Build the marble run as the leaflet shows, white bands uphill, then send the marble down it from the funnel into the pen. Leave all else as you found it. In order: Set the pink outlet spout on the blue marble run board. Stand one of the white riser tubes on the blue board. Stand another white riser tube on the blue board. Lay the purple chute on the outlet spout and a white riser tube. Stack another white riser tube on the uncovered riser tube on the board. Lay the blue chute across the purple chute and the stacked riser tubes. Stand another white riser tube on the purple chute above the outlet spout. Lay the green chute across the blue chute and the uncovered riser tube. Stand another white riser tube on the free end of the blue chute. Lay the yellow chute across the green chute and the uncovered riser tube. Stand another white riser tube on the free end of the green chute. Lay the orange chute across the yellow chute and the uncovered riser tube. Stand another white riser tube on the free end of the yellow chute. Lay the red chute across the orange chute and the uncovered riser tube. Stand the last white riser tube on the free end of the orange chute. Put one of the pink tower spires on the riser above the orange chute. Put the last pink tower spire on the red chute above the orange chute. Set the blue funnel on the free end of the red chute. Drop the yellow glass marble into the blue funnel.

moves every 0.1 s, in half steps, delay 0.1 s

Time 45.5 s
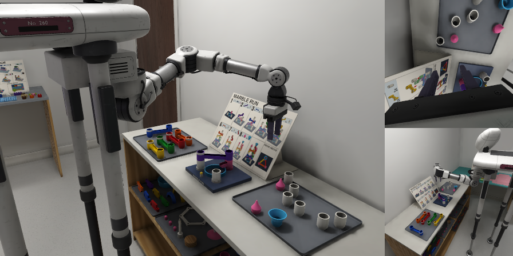C520 R584611531500600500436500423052e498542566

R570564476502520498500
R547592483
R525610491500500498500
R510612497
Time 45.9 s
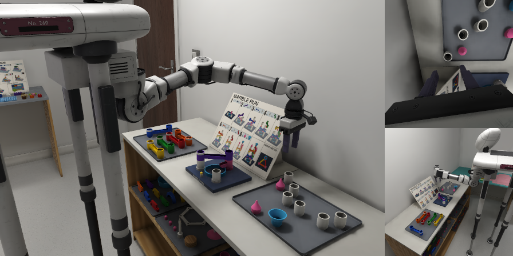C520 R598625526500600500427500432052e513551558

R502598500
R500572500
R500538500
hold
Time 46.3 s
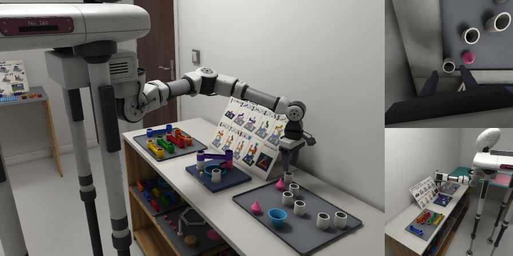C520 R598643526500600500427500431052e516562556

R500500502
hold
hold
hold
R498514500
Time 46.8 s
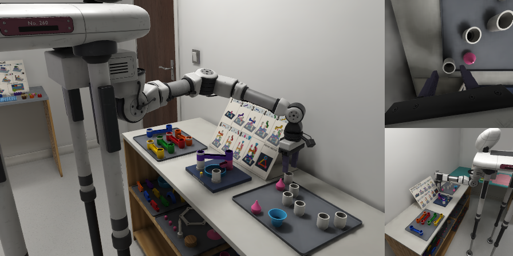C520 R598644526501600500427500431052e516562556

R498528498
R500538498
R500536500
R500534500
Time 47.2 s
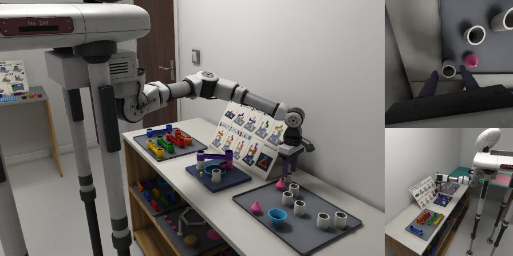C520 R598649526500600500427500431052e516565556

R500530500
R500518500
hold
hold
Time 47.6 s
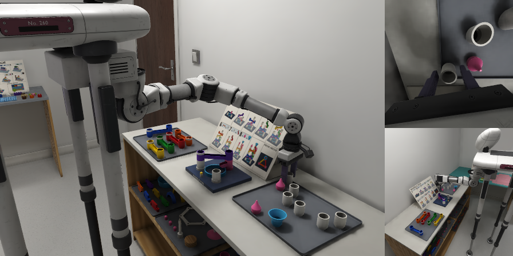C520 R598654526500600500427500431052e517568555

R500500500500500500477
hold
hold
hold
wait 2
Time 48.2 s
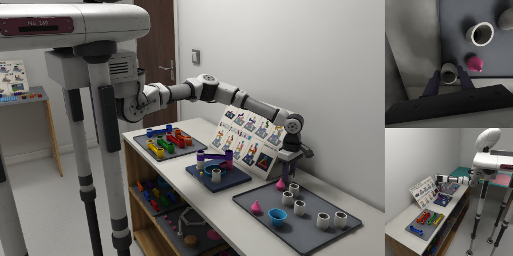C520 R598654526500600500427500431034e517568555

hold
R500500500500500500495
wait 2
R500470500
R500438500
R500406500
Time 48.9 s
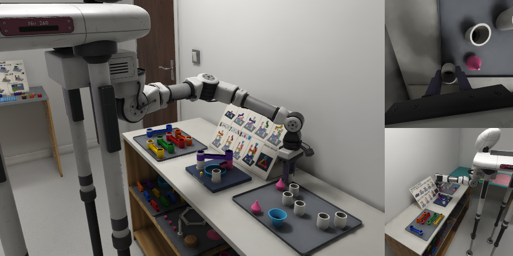C520 R598650526501600500427501431033e516567556

R498392500
R492382502
R482386499500498502500
R460402496500490502500
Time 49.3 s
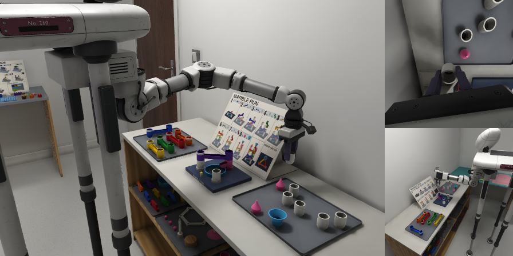C520 R597628526501600500427501431033e514556558

R438424496500478500500
R414458495500470500500
R396488492500466502500
R388516491500464502500
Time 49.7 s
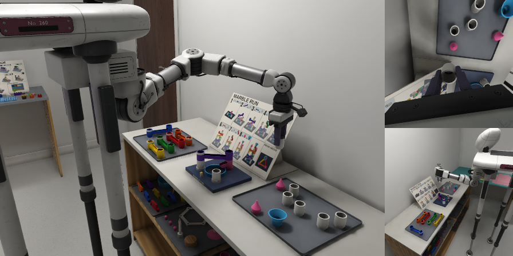C520 R583615525501600501439501421033e504544563

R386530491498464502500
R384536493498464500500
R384538495500462500500
R386538499500462502500
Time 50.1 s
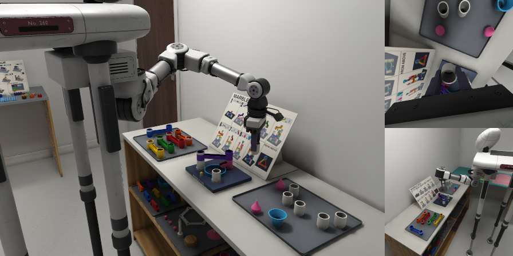C520 R559621524501600501461501408033e488539571

R388536503498464502500e420496527
R389538510498464500500e410524535
R393538514500466500500e412534531
R417538513500474502500
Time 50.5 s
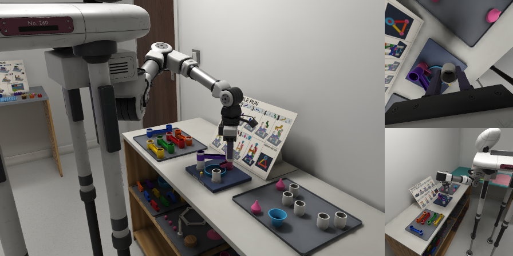C520 R534630525501600500490500401033e467541579

R445536509500484502500
R474524504
hold
hold
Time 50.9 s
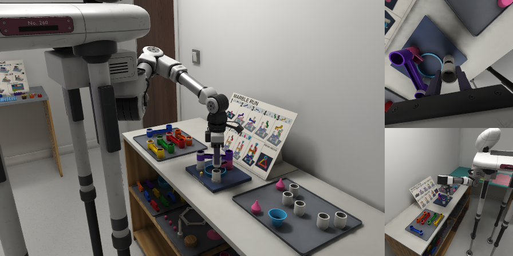C520 R526635527500600500497500400033e461543580

R500500500
R500502500
R500514500
R500526500
R500528500
R500522500
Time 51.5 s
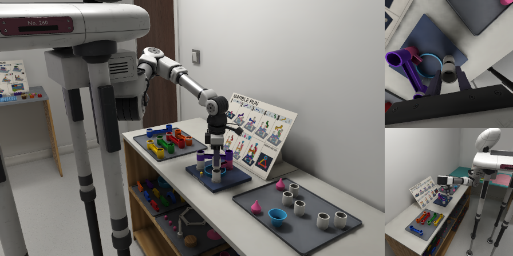C520 R526637527500600500497500400033e462545580

R500518500
R500516500
hold
hold
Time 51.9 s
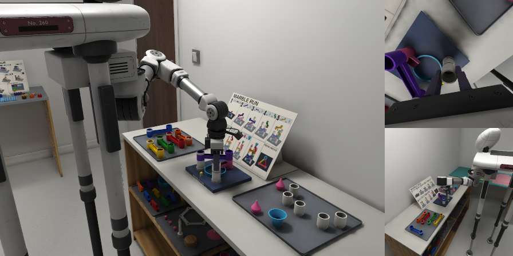C520 R526642527500600500496500400033e463547581

hold
R500500500500500500519
hold
hold
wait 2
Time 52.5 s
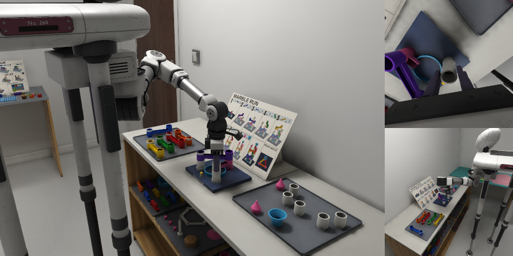C520 R526642527500600500496500400046e463547581

hold
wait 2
R500472500
R498442504
R491422518500498500500
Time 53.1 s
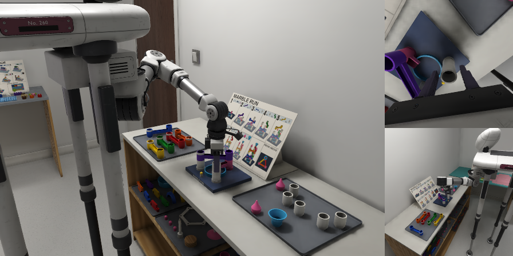C520 R526640527500600500497500400052e463546581

R482422535500496500488
R468436562500494500500e406472494
R457454584500490500500e386514499
R450476599500488500500e380530497
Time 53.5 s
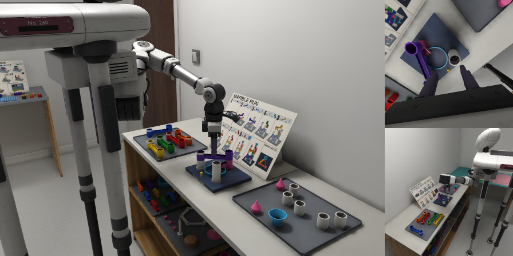C520 R523625533500600501499501400052e450537579

R448494603500488500500
R446506605500488500500
R446512603500486500500
R446516603502486502500
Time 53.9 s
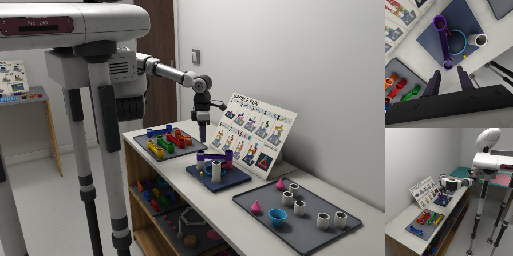C520 R512622554501600500507500400040e426542577

R448520603502488502500
R448520603502488500500
R446518603500488500500
R446518603500488500500
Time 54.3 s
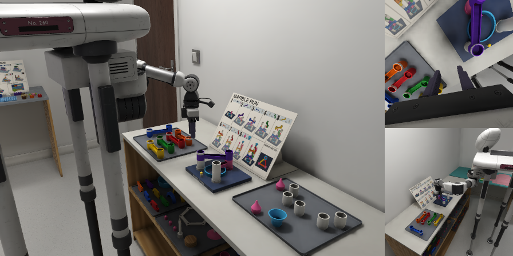C520 R501626575500600500517500401040e413544572

R448518603500486500500
R448518603502486500500
R448518603502488500500
R446520603502488500500
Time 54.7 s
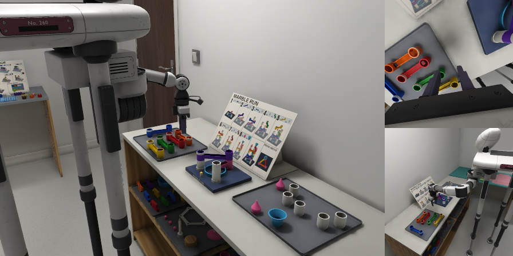C520 R490629597500600500526500403040e406548569

R448518603500488500500
R446518603500488500500
R448518603502488500500
R448518603502486500500
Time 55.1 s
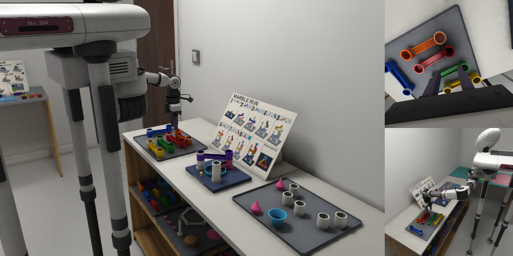C520 R478633618500600500534499406040e405552570

R448518601502486500500
R448520601502488502500
R448520603502488502500
R448522601500488500500
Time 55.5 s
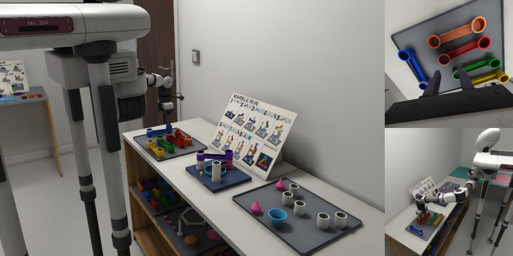C520 R467637639500600500543500410040e409558573

R452524597500488500500
R463526580502490500500
R475524557
R486516529
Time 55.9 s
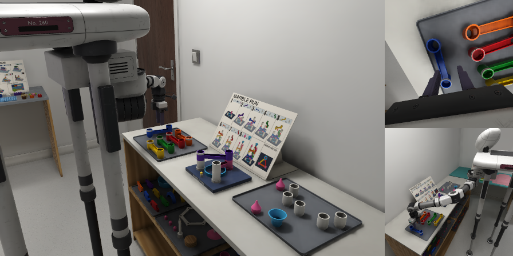C520 R457641658501600500550499413040e420566578

hold
hold
R502500500500498500500
hold
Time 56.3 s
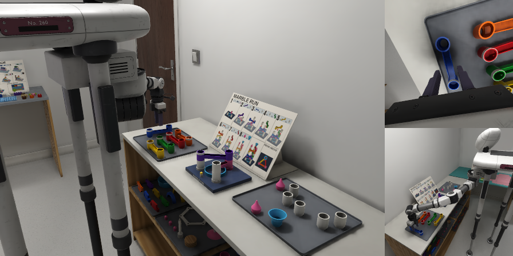C520 R455643662501600501551500414040e423568579

hold
R502516500
R502534498
R502546498
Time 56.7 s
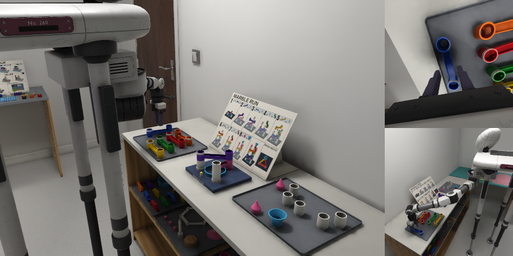C520 R456644662501600500551500414040e423569579

R500544500
R500540500
R500536500
R500522500
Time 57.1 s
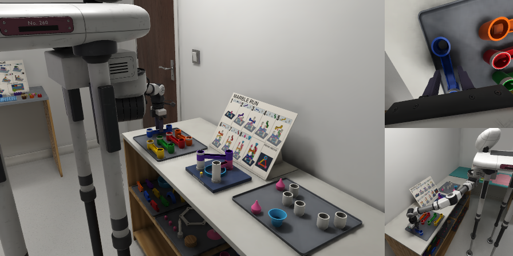C520 R456653662501600500552500414040e425574579

hold
hold
R500500500500500500477
R500500500
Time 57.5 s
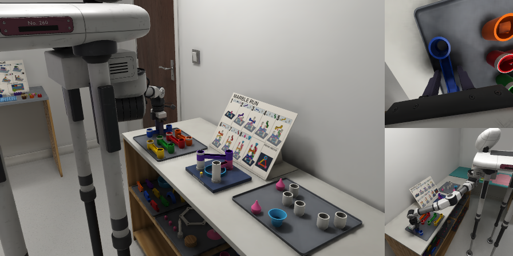C520 R456656662501600500551500414040e426575579

hold
hold
hold
hold
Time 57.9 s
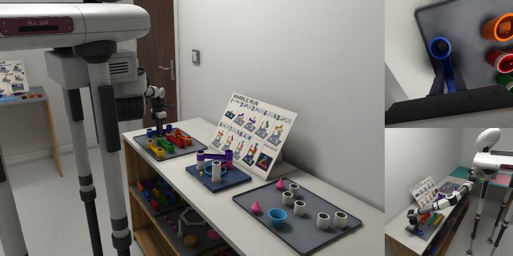C520 R456656662501600500551500414021e426575579

hold
R500500500500500500494
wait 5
R500474500
R502448496
R511432477500492500500
R525434453500484500500
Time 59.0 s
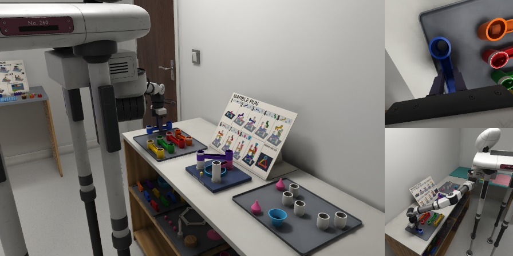C520 R456650661501600501552500414021e424572579

R536444430500476500500
R545454412500468500500
R550466401498464500500e451460475
R550474399498462500500
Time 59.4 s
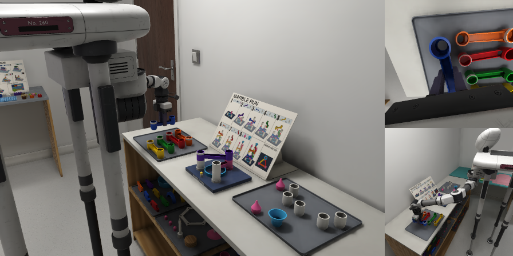C520 R465638644500600502569501428021e411559574

R552480399498462500500
R552480399498462498500
R552482399498462498500
R552484399498462500500
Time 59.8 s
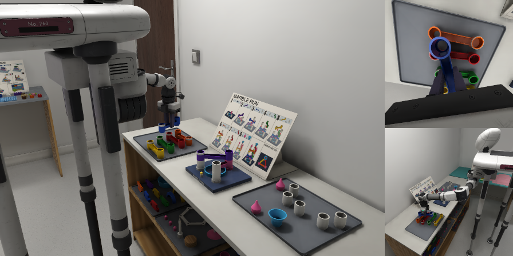C520 R474634626500600501584500446021e406554571

R554484399498464500500
R554484397498464500500
R552484397500462500500
R552484399500462500500e514478503
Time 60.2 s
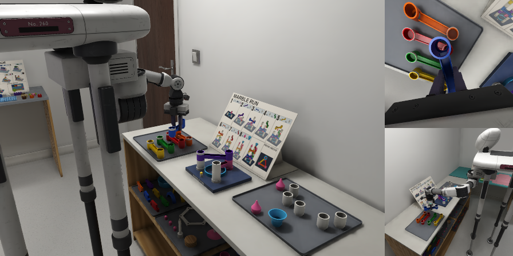C520 R485631605500600501595501470021e406547569

R552486399498464498500
R552486399498464498500
R552484401498462500500
R552484401500462500500
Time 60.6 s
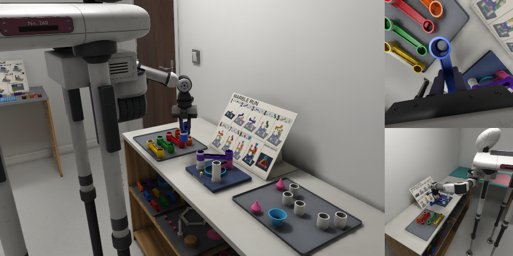C520 R496628584500600501600500495021e410542570

R552484399500462500500e549482517
R552486397498464500500e549512525
R552488399498464500500e556520527
R552492401500462500500e573506524
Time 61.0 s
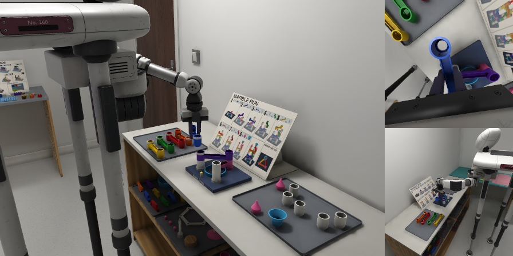C520 R507625563500600501598500521021e419539573

R550496403500462500500
R546504407498466500500
R534516428498474500500
R523524453500482500500
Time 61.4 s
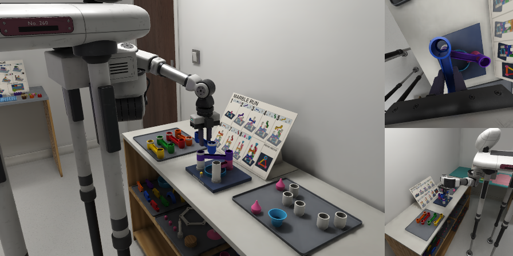C520 R516625543500600501589500545021e436539578

R511518479500490500500
R504506492
hold
hold
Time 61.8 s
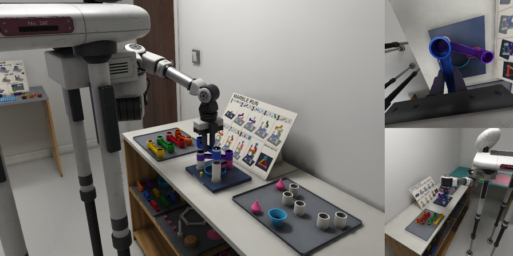C520 R519628539500600501586500550021e443540579

R500514502
R500526502
R500528500
R500520500
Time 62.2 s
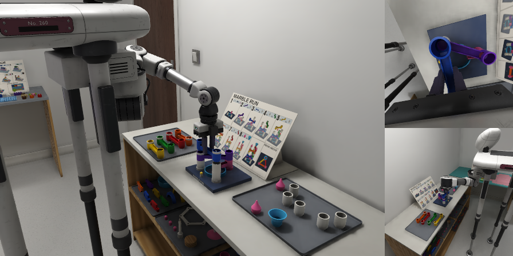C520 R519632539500600501586500550021e444542580

R500516500
R500516500
R500510500
hold
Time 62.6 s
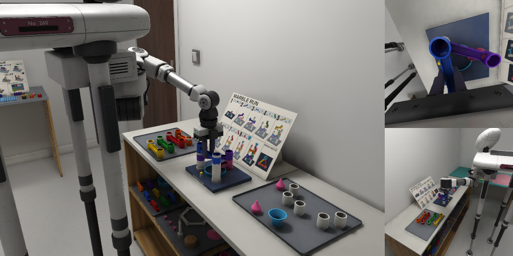C520 R519635539500600501586500550021e445544581

hold
R500500500500500500519
hold
hold
hold
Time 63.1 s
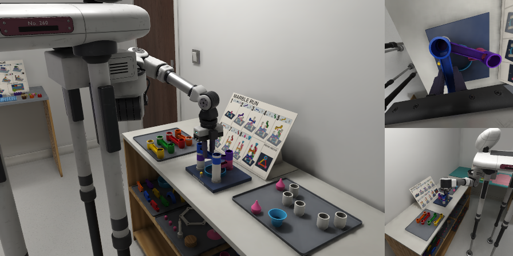C520 R519635539500600501586500550023e445544581

hold
hold
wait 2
R500472500
R502446500
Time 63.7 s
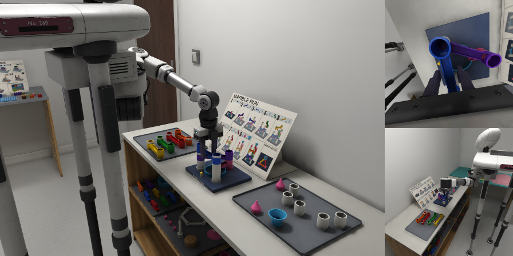C520 R519633540500600501586500550040e445543580

R510434495
R525440487
R556458473500502500500
R582478463500506500512
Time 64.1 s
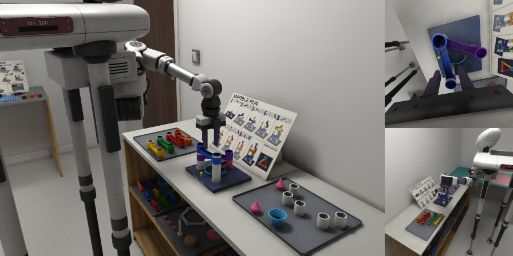C520 R522622538500600501587500550040e445538579

R601496454500508500500
R605506450500508500500
R603514450500508500500
R603520450500508500500e613532479
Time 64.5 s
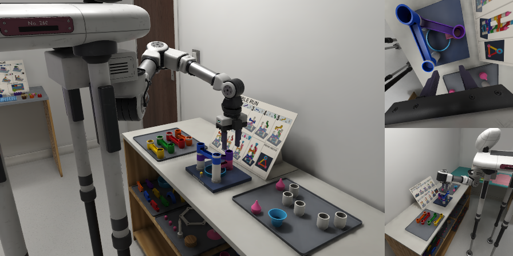C520 R543621528500600501589500545052e468538578

R603524452500508498500
R603526452500508498500
R603526452500508498500
R603526452500508500500
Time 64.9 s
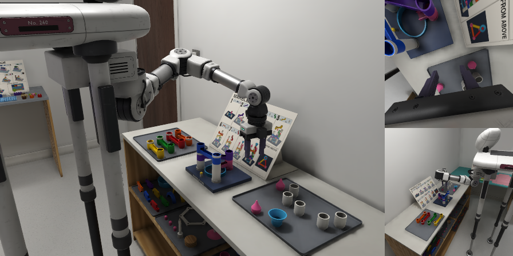C520 R564626518500600501592500540052e491544571

R601532452500508500500
R599538454500508498500
R595546455500508498500
R586552461500508498500
